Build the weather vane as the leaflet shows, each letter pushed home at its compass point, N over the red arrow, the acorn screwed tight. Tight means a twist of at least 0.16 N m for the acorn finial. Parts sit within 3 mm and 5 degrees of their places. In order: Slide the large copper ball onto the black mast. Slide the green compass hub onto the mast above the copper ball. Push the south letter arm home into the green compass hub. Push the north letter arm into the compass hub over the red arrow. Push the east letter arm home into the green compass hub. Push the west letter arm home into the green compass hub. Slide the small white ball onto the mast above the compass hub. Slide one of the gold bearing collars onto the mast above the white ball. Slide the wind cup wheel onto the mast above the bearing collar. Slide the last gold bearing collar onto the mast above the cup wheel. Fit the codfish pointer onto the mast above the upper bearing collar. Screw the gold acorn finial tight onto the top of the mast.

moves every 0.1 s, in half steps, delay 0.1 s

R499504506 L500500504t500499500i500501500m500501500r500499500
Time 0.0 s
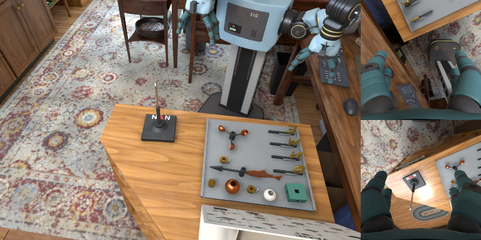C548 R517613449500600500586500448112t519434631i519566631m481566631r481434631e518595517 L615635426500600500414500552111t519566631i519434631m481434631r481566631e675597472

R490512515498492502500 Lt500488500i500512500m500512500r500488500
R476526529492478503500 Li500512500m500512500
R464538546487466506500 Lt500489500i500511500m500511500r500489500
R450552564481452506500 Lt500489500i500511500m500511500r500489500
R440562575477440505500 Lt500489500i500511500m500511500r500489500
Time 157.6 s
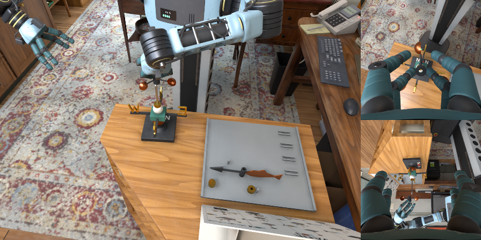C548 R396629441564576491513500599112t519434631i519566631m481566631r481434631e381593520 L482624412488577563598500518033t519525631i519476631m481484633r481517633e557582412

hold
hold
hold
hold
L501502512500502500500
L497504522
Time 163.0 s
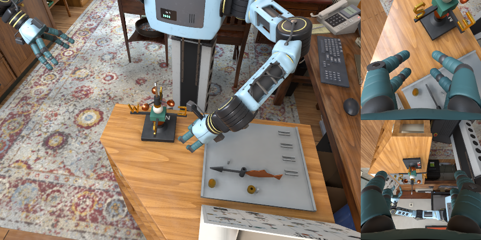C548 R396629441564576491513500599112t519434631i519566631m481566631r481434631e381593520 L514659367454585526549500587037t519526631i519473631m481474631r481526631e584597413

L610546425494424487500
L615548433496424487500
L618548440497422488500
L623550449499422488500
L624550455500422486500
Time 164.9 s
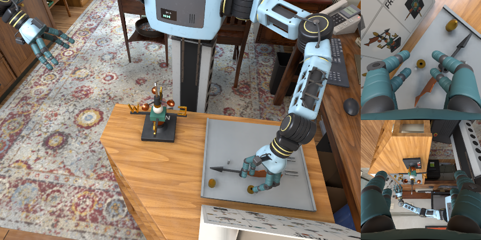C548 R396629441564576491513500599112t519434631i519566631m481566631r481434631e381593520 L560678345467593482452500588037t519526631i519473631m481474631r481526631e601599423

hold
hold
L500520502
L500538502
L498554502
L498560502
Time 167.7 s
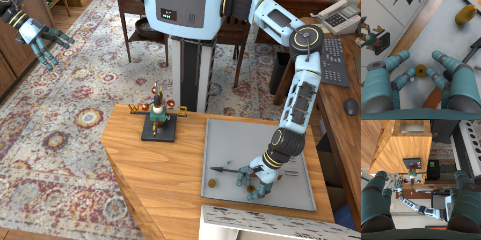C548 R396629441564576492513500599112t519434631i519566631m481566631r481434631e381593520 L558691345468593482452500588037t519526631i519473631m481482633r481518633e597606420

L443420553500524500500e528450520
L423424573500532500500e526456519
L411426582500538500500e520462517
L407430585500540500500e513468512
L407430585500540500500e505468507
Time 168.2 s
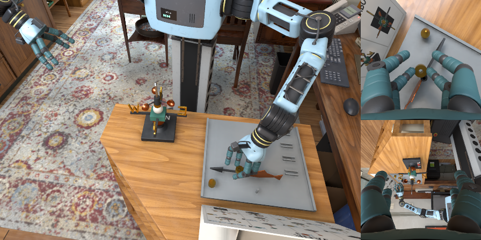C548 R396629441564576492513500599112t519434631i519566631m481566631r481434631e381593520 L544674358465593489472501596037t519526631i519473631m481482633r481518633e603597424

L407430587502540500500e498470502
L407430587502540500500e490468497
L407430587502540502500
L405430587502540502500
L405430587502542502500
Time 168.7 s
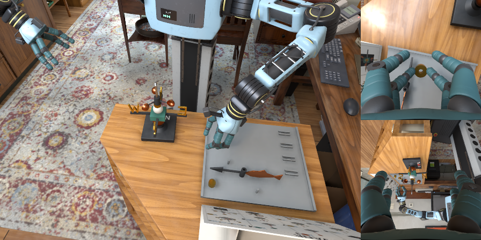C548 R396629441564576492513500599112t519434631i519566631m481566631r481434631e381593520 L524660376463593499499501600037t519526631i519473631m481482633r481518633e602591424

L404432589502542500500
L404430589502542500500e454462478
L404430589502540500500e446458477
L405430587500540500500e440458477
L407432587500540500500e434458478
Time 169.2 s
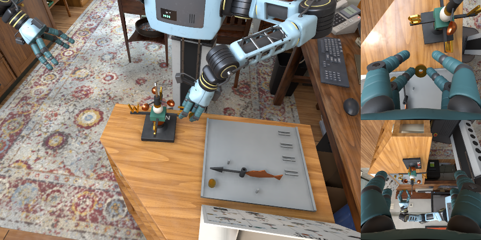C548 R396629441564576492513500599112t519434631i519566631m481566631r481434631e381593520 L505645393465593509527500596037t519526631i519473631m481482633r481518633e593584420

L407432587500540502500e428460479
L407432587502540502500e422462480
L411434584502538502500e419464484
L418440577502534500500e421470486
L445458554502524500500e442478493
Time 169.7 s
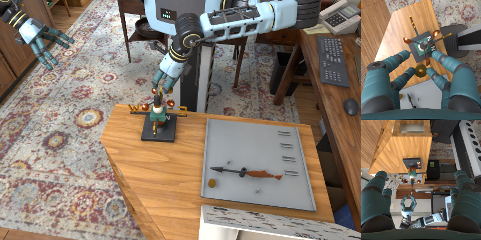C548 R396629441564576492513500599112t519434631i519566631m481566631r481434631e381593520 L486631410469593519552500586037t519526631i519473631m481482633r481518633e578576416

L470478531
hold
L501500504500502502500
hold
L504502500500500502500
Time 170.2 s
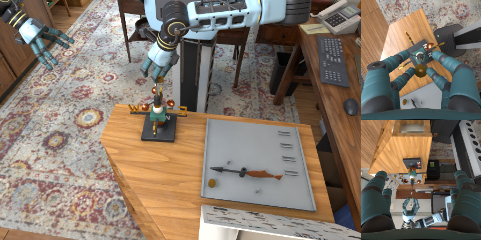C548 R396629441564576491513500599112t519434631i519566631m481566631r481434631e381593520 L482629414470593521557500582037t519526631i519473631m481482633r481518633e574575416

hold
hold
L493504507
L484506512
L480512516
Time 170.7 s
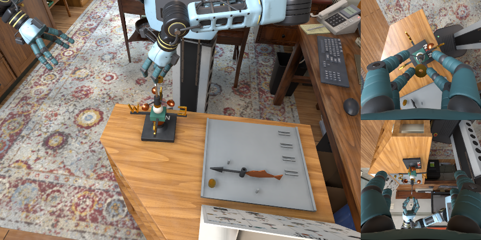C548 R396629441564576491513500599112t519434631i519566631m481566631r481434631e381593520 L481629414469593521557500582037t519526631i519473631m481482633r481518633e574575416

L482516512500498500500
L491524509
L498532504
L502548502
L504564500e493516493
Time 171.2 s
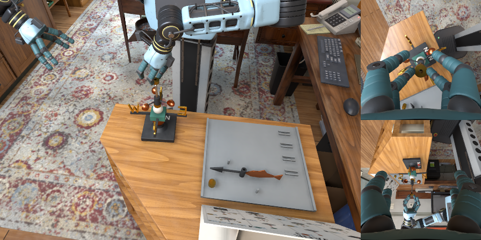C548 R396629441564576491513500599112t519434631i519566631m481566631r481434631e381593520 L478633416469593521556500583037t519526631i519473631m481482633r481518633e571576415

L504574500
L502576502
L502564502
L504546502
L504526500
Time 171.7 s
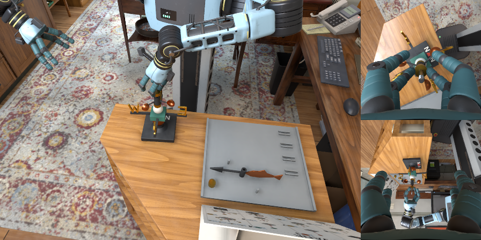C548 R396629441564576491513500599112t519434631i519566631m481566631r481434631e381593520 L478647416469593521556500583037t519526631i519473631m481482633r481518633e570580413

hold
hold
hold
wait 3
L504502500
hold
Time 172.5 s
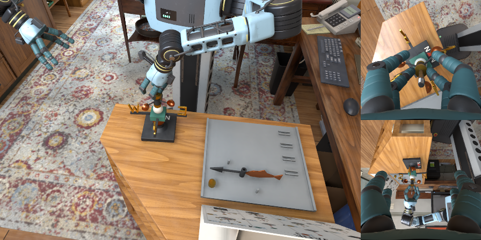C548 R396629441564576491513500599112t519434631i519566631m481566631r481434631e381593520 L478649416469593521556500583037t519526631i519473631m481482633r481518633e570582413

hold
Lm500505499r500494499
Lm500501500r500501500
Lt500502500i500498500m500498500r500502500
Lt500505500i500495500m500496499r500504499
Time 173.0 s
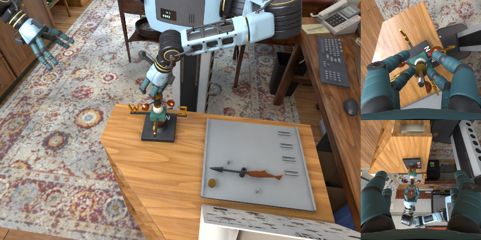C548 R396629441564576491513500599112t519434631i519566631m481566631r481434631e381593520 L478649416469593521556500583037t519526631i519473631m481482633r481519634e570582413

Lm500489499r500510499
Lt500501500i500499500m500489498r500510498
Lt500498500i500502500m500493499r500506499
Lm500498499r500502499
L506490499r500499499
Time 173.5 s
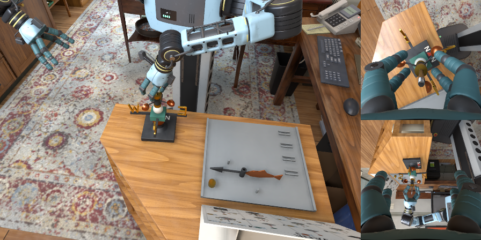C548 R396629441564576491513500599112t519434631i519566631m481566631r481434631e381593520 L478649416469593521556500583043t519530631i519470631m481471632r481529632e570582413

L515468496
L519450490m500501500
L524442489e521472513
L519452490e515478510
L513470494
